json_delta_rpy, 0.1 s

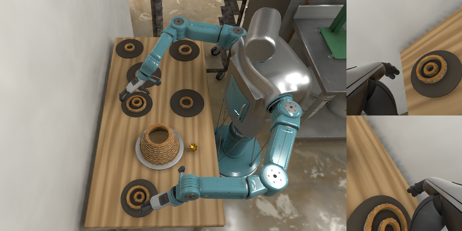R 643 -171 958, 2 0 -100, 99 14 2, 96, tips 15 -25 116, 21 117 119, 4 118 118. L 658 396 973, 0 0 -100, -100 0 0, 96, tips 15 30 112, 21 -123 113, 4 -124 114. Base. Camera 679 612 1976, -16 -51 -84, -96 29 1

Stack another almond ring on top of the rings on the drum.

{"right": {"position": {"x": 0.4, "y": -1.6, "z": -9.9}}}
